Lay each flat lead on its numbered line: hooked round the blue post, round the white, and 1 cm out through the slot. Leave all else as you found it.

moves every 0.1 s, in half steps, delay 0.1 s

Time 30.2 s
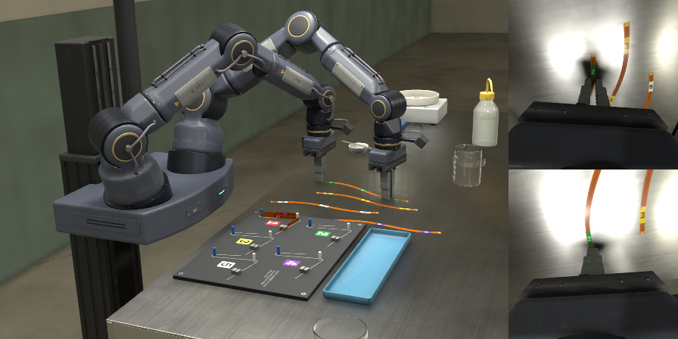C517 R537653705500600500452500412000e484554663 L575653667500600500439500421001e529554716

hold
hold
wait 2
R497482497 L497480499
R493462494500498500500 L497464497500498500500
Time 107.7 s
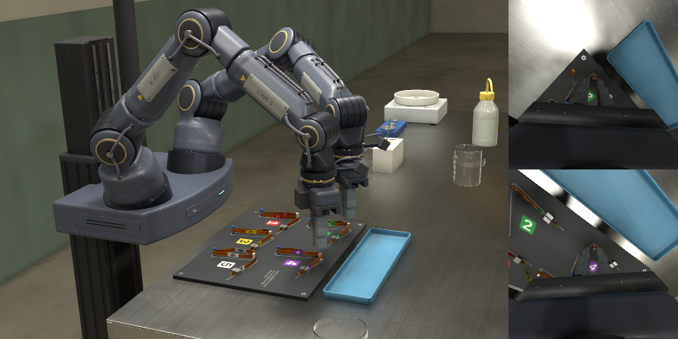C517 R526644574500600500528500404014e471539608 L544644611500600500529500404014e518560681

hold
hold
R496508499 L496510499
R495518498 L493522498
R497522499 L496524499
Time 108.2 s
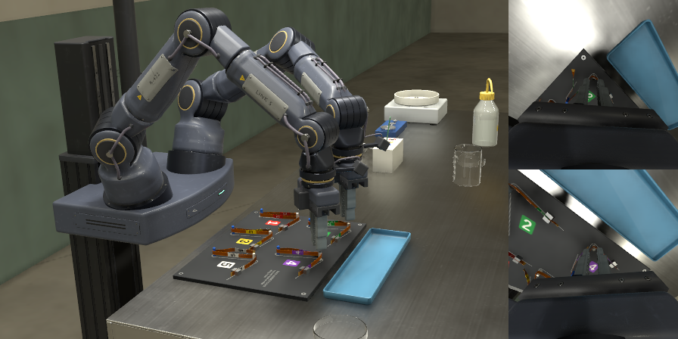C517 R525644574500600500529500404014e471540608 L544644611500600500529500404014e518561681

R498516501 L499516503
R499514503 L499514503
R499514503 L499514503
Le508512504
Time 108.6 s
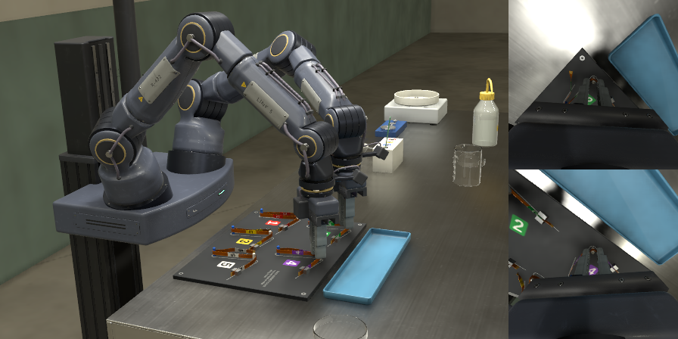C517 R525649574500600500529500404014e473542607 L543649611500600501529500404014e519563680

hold
hold
hold
hold
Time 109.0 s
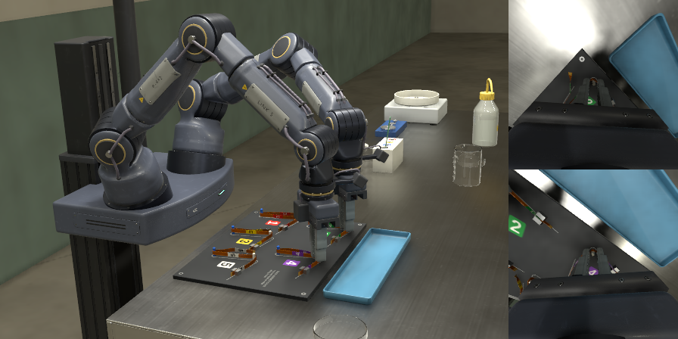C517 R525650574500600500529500404014e473542607 L543650611500600500529500404014e520564680

R498480501e499496509 L499480503
R498462501500500500503 L499464503
R495460504 L497460503498502501500
R489466500500504500514 L494466507498504501513
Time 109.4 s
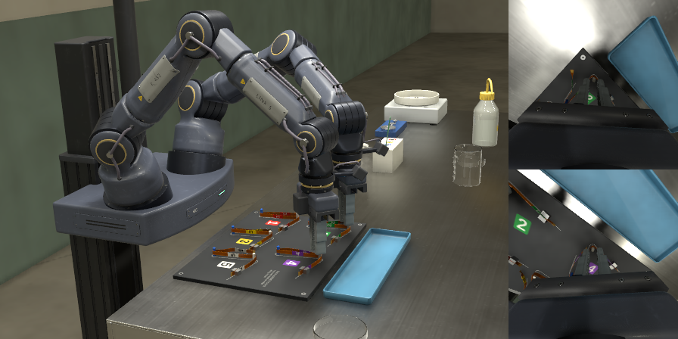C517 R525645573500600500529500404015e472541608 L543646611500600500529500404014e519562681

R472466493500512500500 L485466523500512500500
R454464485500520500518 L473462536500520500531
R432456478500528500500 L461456550500528500500
R416452475500534500525 L454454561500534500540
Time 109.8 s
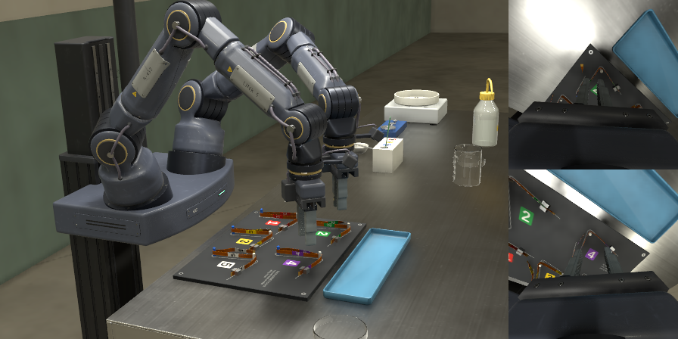C517 R518638571500600500518500402046e466535609 L539638616500600500518500402016e518555686

R409450472499538503500 L450452567500538500540
R405450469499540503527 L447450570500540500540
R406452470500540500500 L448452568502540499534
R405452469500540500523 L449450570502540499536e485458569
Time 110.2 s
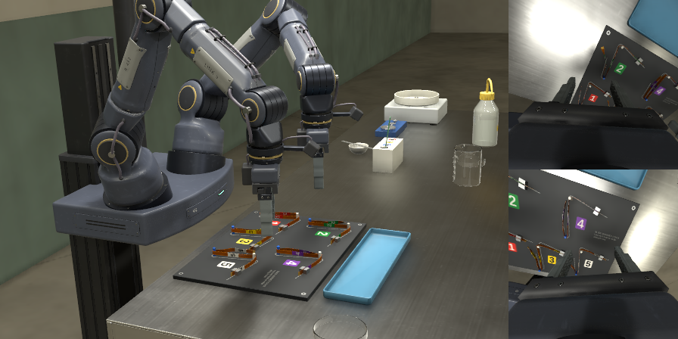C517 R498627564500600500489500401086e452526609 L529628630501600499489499401074e516542701

R411454471500538500500 L451454565501538502500
R425460476501532502509 L459462556501532502513
R444470482501524502500 L468472541502524499500
R464482490501514502500 L480480527502514499500
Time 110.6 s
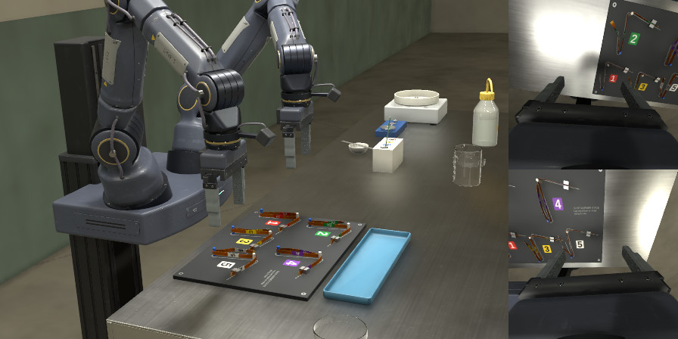C517 R482619558501600500465500406109e437521609 L520619642501600499466500406108e511534715

R482490496500508500500 L489490517501508502500
R491494499 L495494508
hold
R496496501 L499498503
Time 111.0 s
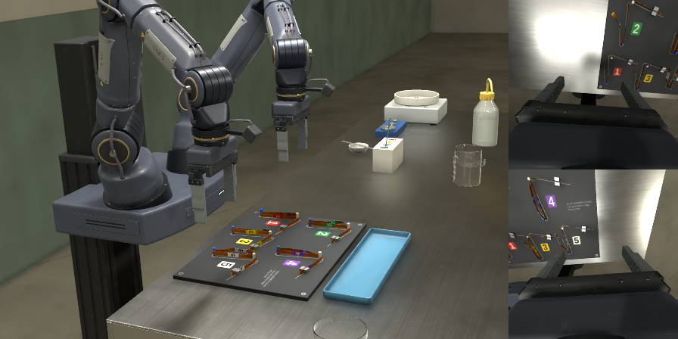C517 R477616557500600501459501409109e433520609 L517617645500600500459500409108e509532719

hold
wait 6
L498498501500502500500
hold
hold
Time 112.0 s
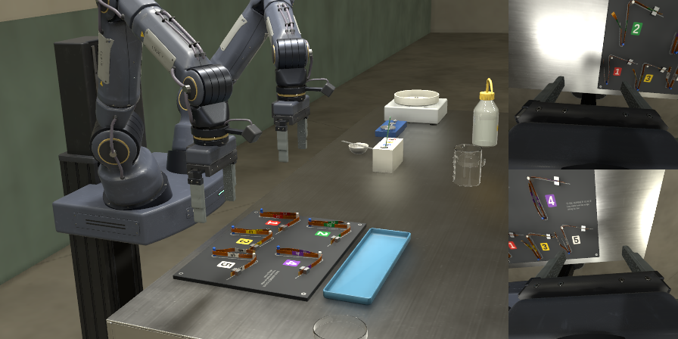C517 R477616557500600500459501409109e433520609 L517617645500600500458500409108e509532719

hold
hold
hold
hold
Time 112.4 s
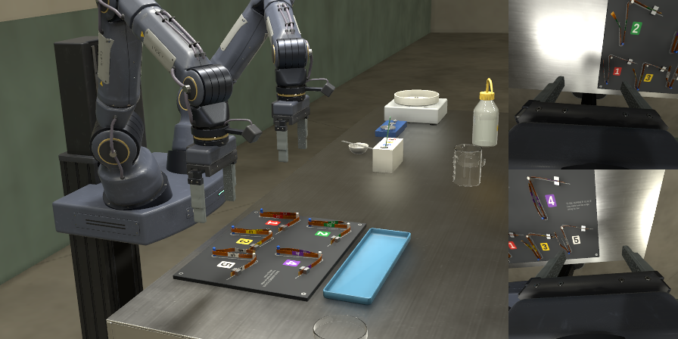C517 R477616557500600500459501409109e433520610 L517617645500600500458500409108e509532719

hold
hold
hold
hold
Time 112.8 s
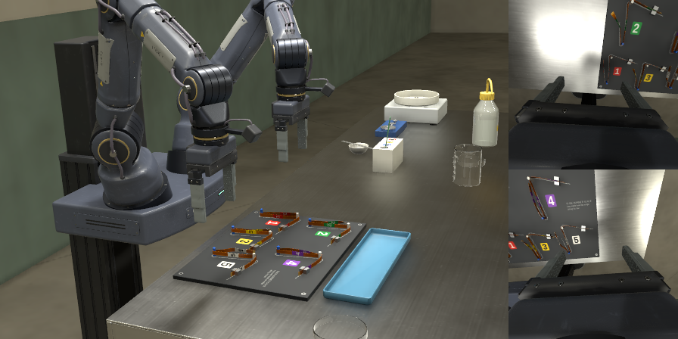C517 R477616557500600500459501409109e433520609 L517617645500600500458500409108e509532719

done
